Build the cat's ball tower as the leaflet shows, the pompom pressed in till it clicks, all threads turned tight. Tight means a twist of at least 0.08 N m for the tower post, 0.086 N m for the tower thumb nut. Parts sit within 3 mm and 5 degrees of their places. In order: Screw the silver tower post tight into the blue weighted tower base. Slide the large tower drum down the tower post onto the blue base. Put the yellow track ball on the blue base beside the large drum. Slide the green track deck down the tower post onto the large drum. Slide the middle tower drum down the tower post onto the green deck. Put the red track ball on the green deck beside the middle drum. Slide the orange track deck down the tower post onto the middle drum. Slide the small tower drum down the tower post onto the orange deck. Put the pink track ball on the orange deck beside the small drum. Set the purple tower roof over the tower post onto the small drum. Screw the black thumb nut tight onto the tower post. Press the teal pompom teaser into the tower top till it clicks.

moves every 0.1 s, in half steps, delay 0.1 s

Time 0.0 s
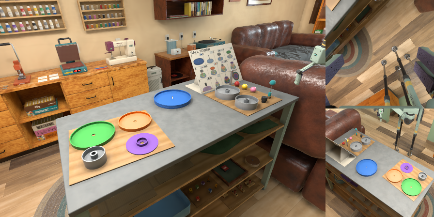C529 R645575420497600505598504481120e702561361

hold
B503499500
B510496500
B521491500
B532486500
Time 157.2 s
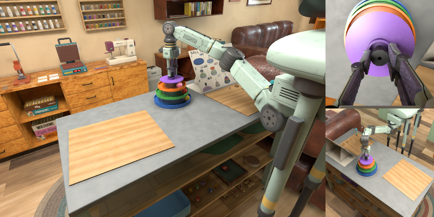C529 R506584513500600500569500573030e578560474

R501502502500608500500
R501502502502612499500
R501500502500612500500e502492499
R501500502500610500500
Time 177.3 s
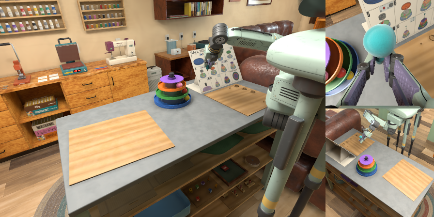C529 R556572509497574567600500504014e644551462

R394474510501476502500
R394476510501478502500
R392478510501476502500e417508530
R389484510501476502500e411522532
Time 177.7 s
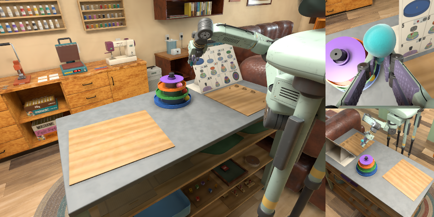C529 R533567512486574566598500521014e626552470

R397498510501478502500
R406512511501480502500
R433522508501484502500
R464528505
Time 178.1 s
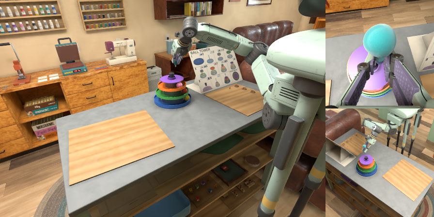C529 R510566514476574563593500536014e609555475

R489522502501496502500
hold
hold
R500500500
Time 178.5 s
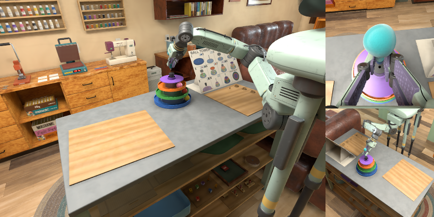C529 R505570514472573562591500541014e606558477

hold
R502504499
R503510495
R505516490
R505518490
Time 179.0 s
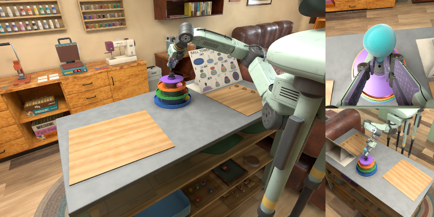C529 R506571514472573562591500541014e607558477

R503516495
R500512497
R500508500
R500508500
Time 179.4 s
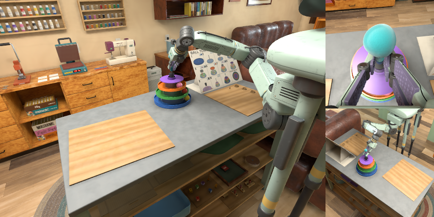C529 R506574512472573562591500541014e608560477

hold
R500502500
hold
hold
R500506500
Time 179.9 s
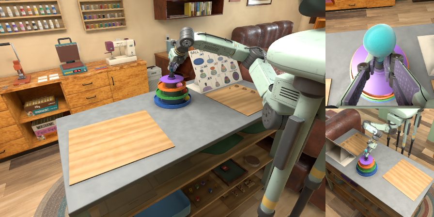C529 R506575512472573562591500541014e608561478

R500510500
R500514500
R500516500
R500518500
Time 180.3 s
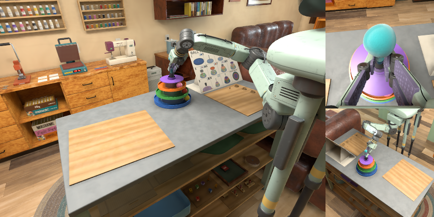C529 R506577512472573563591500540014e609561478

R500522500
R500524500
hold
R498514501
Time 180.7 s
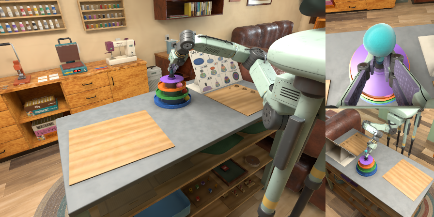C529 R506577512471572564591500540014e609562478

R498508501e497492497
R500500500
R500494500
R500492500
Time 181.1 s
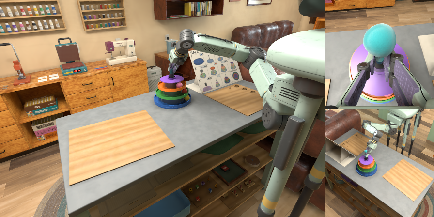C529 R506577512472573562591500540014e609561478

hold
hold
R500496500
R500500500500500500518
hold
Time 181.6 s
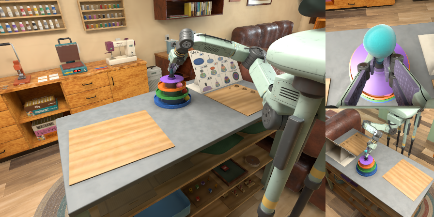C529 R506577512473574562591500540015e609561478

hold
hold
hold
hold
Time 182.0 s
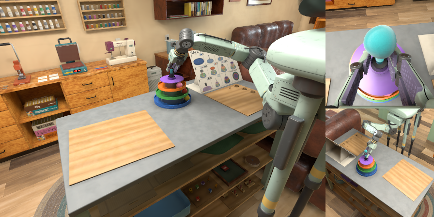C529 R506577512473574562591500540033e608561478

R502500499
R503498492
R508490482
R517480464499500498500
R523470448496500498500
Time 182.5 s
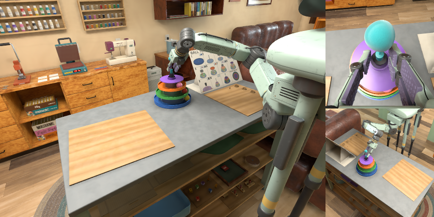C529 R507576510473574562591500541033e609560477

R528462435490500495500
R532456430486500493500e502468485
R528458435486500493500e500468484
R525464444486500493500e497472487
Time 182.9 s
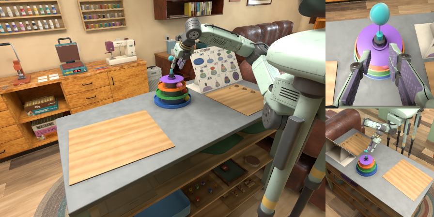C529 R514567496475578557591500541033e611555475

R518476460488500495500
R510486475
R504494489
R502498496499500498500
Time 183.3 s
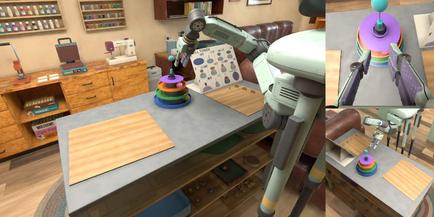C529 R517562488477582552591500541033e611551473

hold
hold
hold
hold
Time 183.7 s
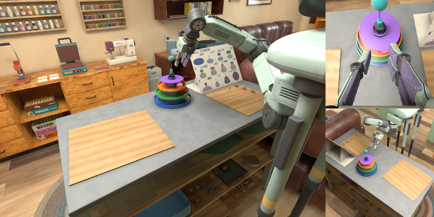C529 R517562488477583551591500541033e611551473

hold
hold
hold
hold
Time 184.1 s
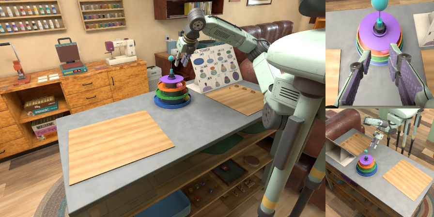C529 R517562488477583551591500541033e611551473

hold
hold
hold
hold
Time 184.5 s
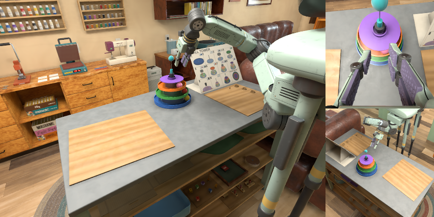C529 R517562488477583551591500541033e611551473

done
